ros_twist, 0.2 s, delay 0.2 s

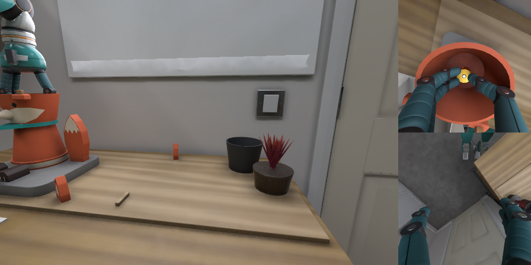R 418 -136 407, 0 0 -100, 0 100 0, 126, tips 0 -75 146, 12 74 147, -12 74 147. L 201 715 183, -1 1 -100, 82 -57 -1, 13, tips 0 14 143, 12 -15 146, -12 -16 146. Base. Head 46 13. Camera 173 66 226, 68 70 -22, 72 -70 0

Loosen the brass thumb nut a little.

right_twist: {linear: {x: 0.000, y: 0.000, z: 0.000}, angular: {x: 0.00, y: 0.00, z: 0.00}}
right_gripper: {position: 0.126}
right_thumb: {thumb_x: 0.000, thumb_y: 0.000, thumb_z: 0.000}
right_index: {index_x: 0.000, index_y: 0.000, index_z: 0.000}
right_middle: {middle_x: 0.000, middle_y: 0.000, middle_z: 0.000}
left_twist: {linear: {x: -0.002, y: -0.001, z: 0.029}, angular: {x: 0.00, y: 0.00, z: 0.00}}
left_gripper: {position: 0.000}
left_thumb: {thumb_x: 0.000, thumb_y: -0.005, thumb_z: -0.002}
left_index: {index_x: 0.000, index_y: 0.003, index_z: -0.005}
left_middle: {middle_x: 0.000, middle_y: 0.000, middle_z: 0.000}
cmd_vel: {linear: {x: 0.000, y: 0.000}, angular: {z: 0.00}}
head: {pan: 0.00, tilt: 0.00}
